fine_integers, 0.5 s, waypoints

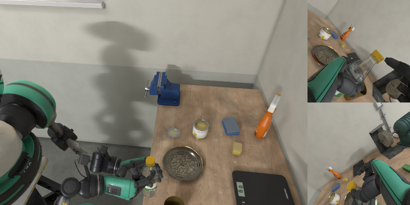R 494 35 256, 50 82 -29, 86 -52 2, 28, tips 15 17 124, 15 76 126, 6 44 75, -10 40 66, -22 39 59. L 520 48 155, 74 -67 -9, -67 -75 2, 25, tips 14 -32 122, 21 -77 124, 5 -69 124, -12 -75 121, -28 -100 105. Camera 568 -348 888, -9 74 -67, 99 12 0
49402,3475,25622,-18650,-10702,-13922,2833,1513,1676,12416,1527,7626,12552,619,4392,7481,-974,4000,6589,-2153,3926,5930,52034,4837,15496,18819,-6983,17137,2544,1445,-3227,12167,2131,-7657,12389,453,-6887,12362,-1175,-7515,12092,-2780,-9973,10482

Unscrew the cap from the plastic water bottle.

48970,3750,25588,-19191,-10137,-14312,2852,1495,1687,12479,1519,7627,12553,615,4391,7472,-974,3981,6620,-2119,3912,5886,52089,4819,15622,19047,-6692,17349,1086,2046,-6927,10367,2091,-5809,12135,453,-6287,12162,-1132,-6847,11947,-2796,-9888,10568
